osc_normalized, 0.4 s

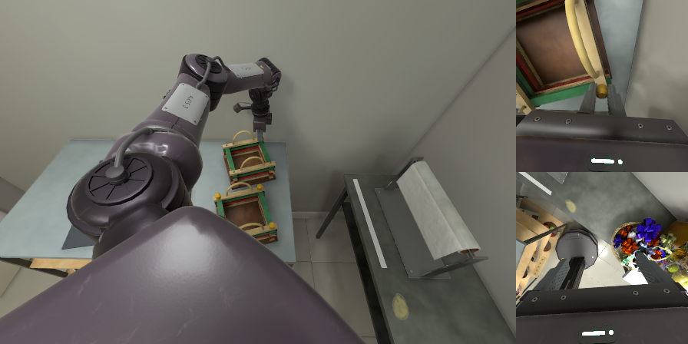R 381 -341 415, 0 0 -100, 0 -100 0, 110. L 531 557 98, 0 0 -100, 69 72 0, 17. Base. Head 50 52. Camera 104 59 695, 39 47 -79, 77 -64 0

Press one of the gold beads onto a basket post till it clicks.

[-0.004, 0.001, 0.002, 0.000, 0.000, 0.000, -1.00, 0.003, -0.002, 0.032, 0.000, 0.000, 0.000, 1.00, 0.000, 0.000, 0.000, 0.000, 0.000]
